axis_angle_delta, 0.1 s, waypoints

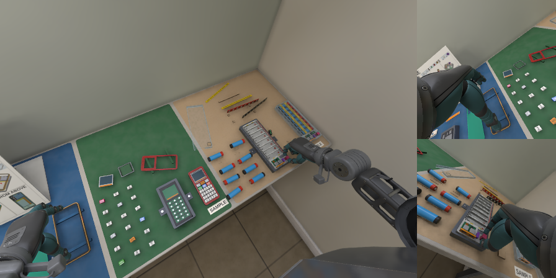R 255 -402 861, 10 -2 -99, 99 -6 10, 6, tips 15 32 124, 15 62 126, 7 44 71, -10 40 64. L 368 312 980, 0 1 -100, -100 0 0, 96, tips 15 12 123, 21 -106 124, 4 -106 125, -13 -107 122. Base. Camera 184 50 1499, 39 -30 -87, -51 -86 7

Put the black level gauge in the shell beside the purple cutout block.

right position: 0.0 0.0 0.1; gripper: 0.6; thumb: 0.0 0.1 0.0; index: 0.0 0.0 0.0; middle: 0.0 0.0 0.0; ring: 0.0 0.0 0.2
left position: 0.0 0.0 0.0; rotation: -0.95 0.29 0.08 0.4
base: 0.0 0.0 0.0
